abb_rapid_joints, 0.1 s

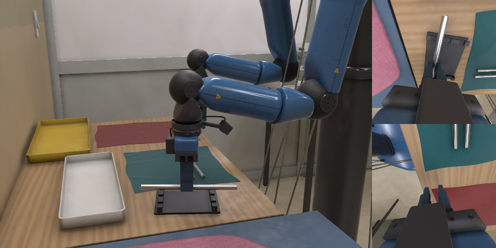R joints 2 -21 125 0 -104 -91, 300 -221 66, 0 0 -100, 100 -2 0, 22. L joints 0 3 101 0 -104 -16, 458 219 62, 1 0 -100, -27 -96 0, 11. Torso joints 736. Base. Camera 658 983 434, -24 -93 -28, -97 26 -1
T_ROB_R: MoveAbsJ [1.6,-21.4,125.4,0.0,-104.0,-90.5], vmax, fine, tool0;
T_ROB_R: g_MoveTo 22.5;
T_ROB_L: MoveAbsJ [0.4,3.5,101.3,0.0,-104.4,-16.3], vmax, fine, tool0;
T_ROB_L: g_MoveTo 11.2;
Set_torso [736.2];
Set_base [0.0,0.0,0.0];

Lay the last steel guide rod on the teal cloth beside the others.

T_ROB_R: MoveAbsJ [1.7,-21.5,125.4,0.0,-104.0,-90.6], vmax, fine, tool0;
T_ROB_L: MoveAbsJ [-7.0,0.8,105.9,0.0,-106.4,-22.6], vmax, fine, tool0;
T_ROB_L: g_MoveTo 0.2;
Set_base [0.1,0.1,0.0];
